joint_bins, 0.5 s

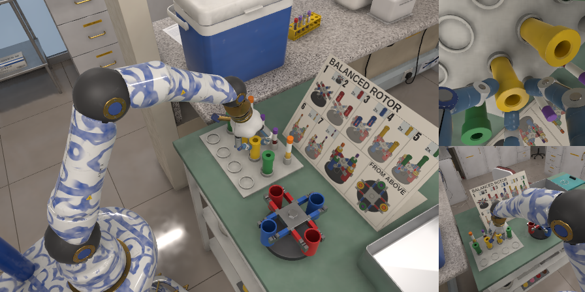R joints 13 26 -1 100 1 35 -1, 587 -128 973, 31 -8 -95, 92 -22 32, 33, tips 0 -25 147, 20 12 147, -22 12 147. Torso joints 522. Camera 8 -484 1741, 50 43 -76, 59 -81 -7

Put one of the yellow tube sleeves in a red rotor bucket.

130 108 126 112 129 163 129 32 128 128 128 128 128 128 128 128 128 128
